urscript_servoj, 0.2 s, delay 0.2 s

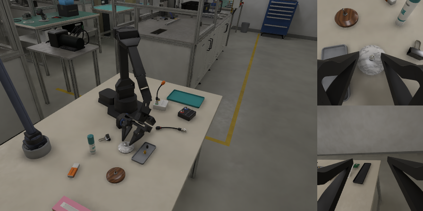R joints -77 -27 143 78 101 68, 281 -555 271, 88 47 -9, 46 -88 -10, 66. L joints 21 -2 143 63 43 57, 280 253 39, -1 -64 -77, -100 7 -4, 41. Camera 771 -227 667, -48 69 -54, 80 60 5
servoj([-1.3406, -0.4703, 2.4982, 1.3671, 1.7631, 1.1844]) # right
rq_move(0) # right
servoj([0.3702, -0.0268, 2.4911, 1.0940, 0.7450, 0.9917]) # left
rq_move(95) # left

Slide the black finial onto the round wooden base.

servoj([0.4115, -0.2598, 2.5577, 1.0520, 0.6707, 1.1900]) # left
